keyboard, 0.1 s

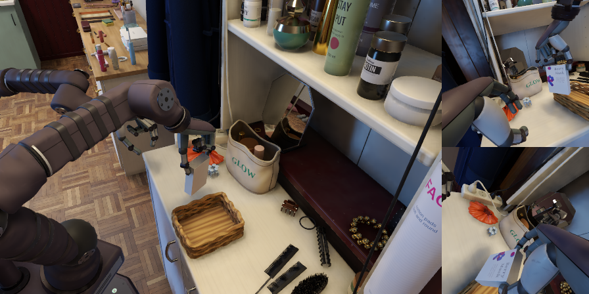R -53 548 625, 13 98 -16, 59 5 80, 41, tips 15 2 140, 15 79 141, 7 37 66, -9 36 58, -22 35 52. L -225 593 747, 49 83 -26, -84 38 -38, 32, tips 15 -18 140, 24 -66 140, 6 -66 141, -9 -33 70, -22 -32 63. Camera 724, 1 62 78, 100 -1 0

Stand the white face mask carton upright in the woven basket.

R> d7 s11 e4 l1 x15 L> d7 s13 l1 x1
